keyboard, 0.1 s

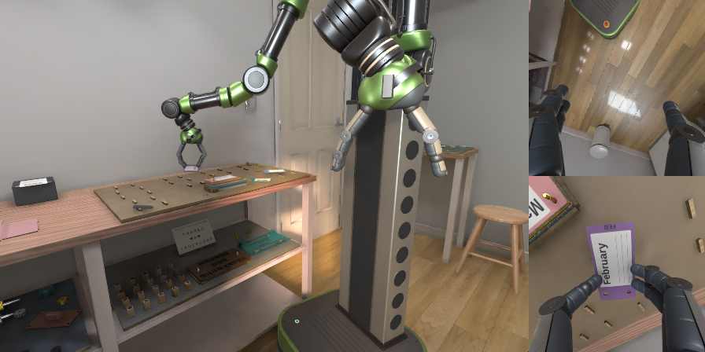R -312 191 1109, -10 99 4, -97 -9 -21, 39, tips 0 -29 146, 12 27 147, -12 27 147. L 191 82 423, 0 100 0, 87 0 -48, 126, tips 0 75 145, 12 -74 147, -12 -74 147. Base. Camera 295, -1 22 98, 100 3 0

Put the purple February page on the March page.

R> d2 r1 q4 x15
